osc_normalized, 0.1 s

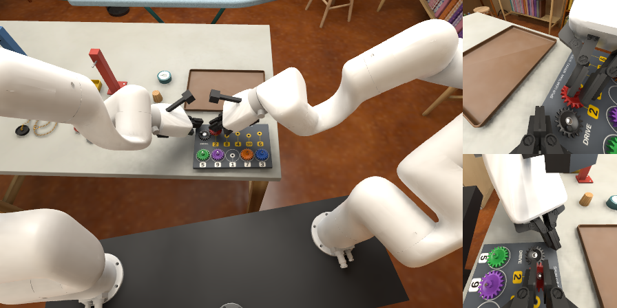R 415 -51 71, 16 72 -68, 98 -21 0, 9. L 451 17 45, 27 -71 -65, -94 -35 0, 0. Camera -37 -12 689, 48 -9 -87, -18 -98 0

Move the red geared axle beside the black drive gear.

[0.001, 0.001, -0.003, 0.000, 0.000, 0.007, 1.00, 0.000, 0.000, 0.000, 0.000, 0.000, 0.000, 1.00]
